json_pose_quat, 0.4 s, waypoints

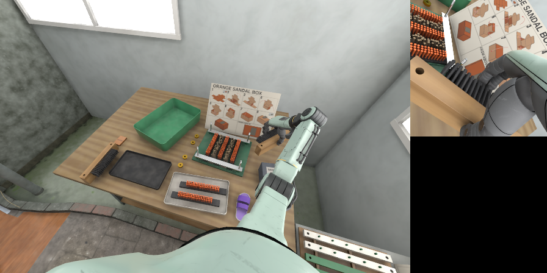R 793 -6 150, 8 -5 -100, 52 86 0, 65, tips 20 13 149, 31 97 150, 8 97 150, -13 51 67. Base. Head 28 48. Camera 100 37 811, 59 31 -74, 47 -88 0
{"arm": {"position": [0.793, -0.006, 0.150], "rotation": [0.046, 0.269, 0.962, -0.014], "gripper": 0.065, "thumb": [0.020, 0.013, 0.149], "index": [0.031, 0.097, 0.150], "middle": [0.008, 0.097, 0.150], "ring": [-0.013, 0.051, 0.067]}, "base": [0.000, 0.000, 0.000], "head": [0.488, 0.837]}

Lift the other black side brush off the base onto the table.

{"arm": {"position": [0.819, -0.043, 0.078], "rotation": [0.052, 0.349, 0.936, -0.020], "gripper": 0.050, "thumb": [0.021, 0.040, 0.145], "index": [0.030, 0.083, 0.148], "middle": [0.008, 0.084, 0.147]}}
